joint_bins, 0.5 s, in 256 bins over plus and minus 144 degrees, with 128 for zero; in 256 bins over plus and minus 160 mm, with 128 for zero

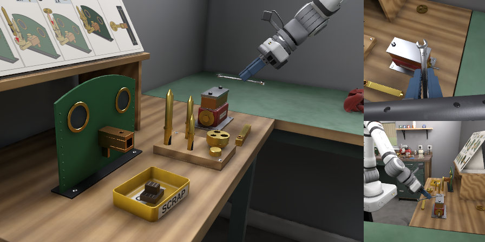R joints 30 17 117 65 42 66, 579 -148 956, 60 35 -72, 55 -84 4, 10. Torso joints 406. Camera 206 720 1132, 52 -79 -33, -82 -57 6

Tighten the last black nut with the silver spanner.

110 118 141 159 97 133 0 128
